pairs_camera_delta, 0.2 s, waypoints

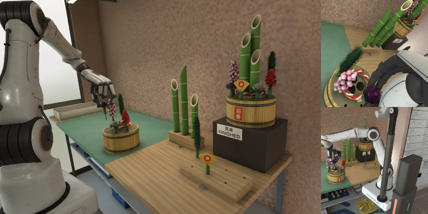R -304 -16 1034, 5 98 21, 99 -2 -16, 38, tips 22 36 176, 33 95 177, 9 97 178, -14 60 82, -31 59 74. Base. Camera 461, -7 -97 -23

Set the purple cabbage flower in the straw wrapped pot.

position x=-7 y=+27 z=+26 rotation rx=+1.0 ry=-0.9 rz=+0.1 grip=-15 thumb thumb_x=+0 thumb_y=+5 thumb_z=-1 index index_x=+0 index_y=-2 index_z=+0 middle middle_x=+0 middle_y=-3 middle_z=-1 ring ring_x=+0 ring_y=+0 ring_z=+0 little little_x=+0 little_y=+0 little_z=+0 | base forward=+0 left=+0 turn_left=+0.0
